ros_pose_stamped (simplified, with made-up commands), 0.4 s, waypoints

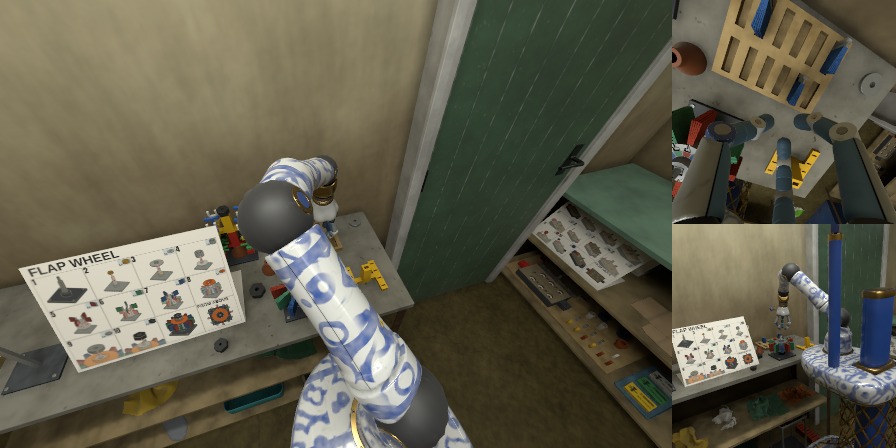R 574 -1 138, 13 0 -99, -5 -100 -1, 26, tips 0 -21 146, 19 11 147, -18 10 146. Base. Camera 18 127 748, 67 -21 -72, -30 -96 0
pose: {position: {x: 0.5739, y: -0.0014, z: 0.1383}, orientation: {x: -0.997, y: 0.025, z: -0.067, w: 0.001}}
gripper: {position: 0.0265}
thumb: {thumb_x: 0.0000, thumb_y: -0.0214, thumb_z: 0.1465}
index: {index_x: 0.0185, index_y: 0.0108, index_z: 0.1469}
middle: {middle_x: -0.0180, middle_y: 0.0104, middle_z: 0.1462}
base: {forward: 0.0000, left: 0.0000, turn_left: 0.000}

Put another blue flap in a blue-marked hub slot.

pose: {position: {x: 0.6063, y: -0.0210, z: 0.0889}, orientation: {x: -0.996, y: -0.034, z: -0.077, w: 0.001}}
gripper: {position: 0.0263}
thumb: {thumb_x: 0.0000, thumb_y: -0.0208, thumb_z: 0.1468}
index: {index_x: 0.0185, index_y: 0.0111, index_z: 0.1465}
middle: {middle_x: -0.0183, middle_y: 0.0105, middle_z: 0.1463}
